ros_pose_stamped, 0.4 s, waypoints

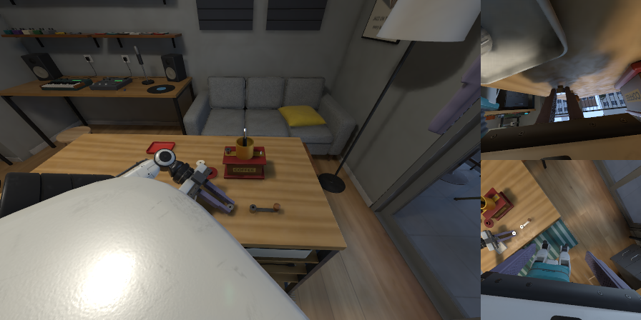R 370 -40 435, 0 0 -100, 0 -100 0, 128. L 304 312 21, 36 -75 -56, 90 44 0, 22. Base. Head 47 42. Camera 127 61 509, 51 54 -67, 73 -68 0
right_pose: {position: {x: 0.3697, y: -0.0400, z: 0.4348}, orientation: {x: -1.000, y: 0.000, z: 0.000, w: 0.000}}
right_gripper: {position: 0.1280}
left_pose: {position: {x: 0.3036, y: 0.3121, z: 0.0212}, orientation: {x: 0.467, y: 0.748, z: -0.250, w: 0.399}}
left_gripper: {position: 0.0222}
base: {forward: 0.0000, left: 0.0000, turn_left: 0.000}
head: {pan: 0.821, tilt: 0.732}

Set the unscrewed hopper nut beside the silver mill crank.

right_pose: {position: {x: 0.3699, y: -0.0398, z: 0.4349}, orientation: {x: -1.000, y: 0.000, z: 0.000, w: 0.000}}
left_pose: {position: {x: 0.3036, y: 0.3122, z: 0.0202}, orientation: {x: 0.467, y: 0.748, z: -0.250, w: 0.399}}
left_gripper: {position: 0.0422}
